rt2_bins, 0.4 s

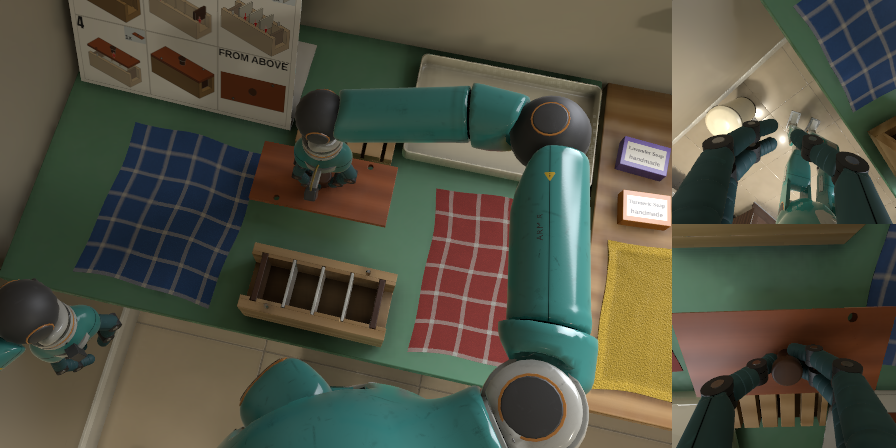R 491 -142 83, 1 0 -100, 50 86 1, 11, tips 0 -14 145, 12 12 146, -12 16 147. L 324 269 158, -2 4 -100, 30 -95 -4, 13, tips 0 16 145, 12 -15 146, -12 -15 147. Base. Camera 86 -32 1121, 30 -9 -95, -32 -95 -1

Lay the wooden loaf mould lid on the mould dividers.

0 95 153 167 128 128 124 255 128 132 126 128 125 126 128 124 126 128 128 128 128 128 128 227 128 128 128 128 128 128 128 128 128 128 128 128
